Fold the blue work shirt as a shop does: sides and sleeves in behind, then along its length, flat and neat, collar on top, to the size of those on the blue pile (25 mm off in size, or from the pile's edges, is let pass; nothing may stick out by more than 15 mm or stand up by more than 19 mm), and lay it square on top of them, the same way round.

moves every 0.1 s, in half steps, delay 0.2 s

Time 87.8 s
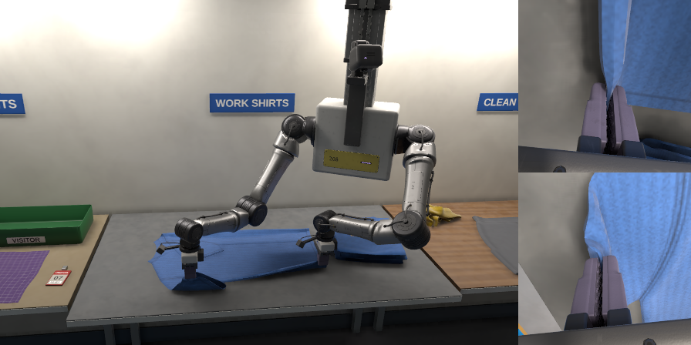C521 R444720572500600500487500599003e496688633 L567730608500600500487500599004e627664555

R496464548 L498486512
R496468548 L498488512
R494470548 L500488512
R494474548e477500549 L500490514
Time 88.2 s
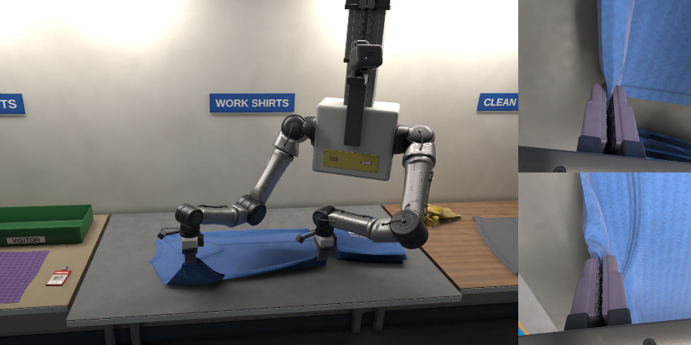C521 R443713581500600500487500599003e496689639 L567727610500600500487500599004e625664556

R496478546e454490573 L498490514
R494482548e451486579 L497492516
R494484548e463488569 L498494514
R496490548e477492559 L500496512
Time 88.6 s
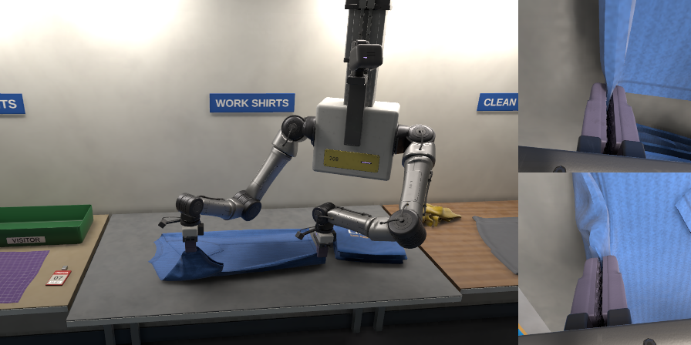C521 R442708591499600500487500599003e491689650 L566725613500600500487500599004e624664556

R496494548e484494554 L500496512
R496498548e484492556 L500498514
R494500548e483488562 L498500514
R494506548e483484564 L498502512
